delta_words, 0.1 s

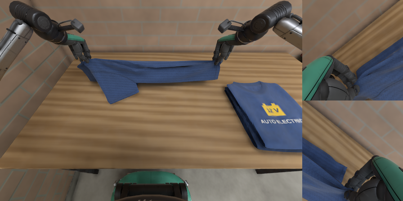R 303 297 457, -1 100 -1, 0 1 100, 0, tips 16 36 125, 22 49 125, 6 48 125, -12 47 122, -27 49 110. L -300 295 454, 0 100 -1, -1 -1 -100, 0, tips 18 -45 121, 21 -60 126, 5 -57 126, -13 -50 122, -28 -51 109. Base. Head 0 42. Camera 447, 0 80 60, 100 0 0

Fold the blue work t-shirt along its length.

R up 21 away 20 tipaway 0t505541478i496477488m499489493r500500500l500500500 L right 1 up 21 away 20 tipaway 0t502472483i499525489m500513493r500500500l500500500 B500500500
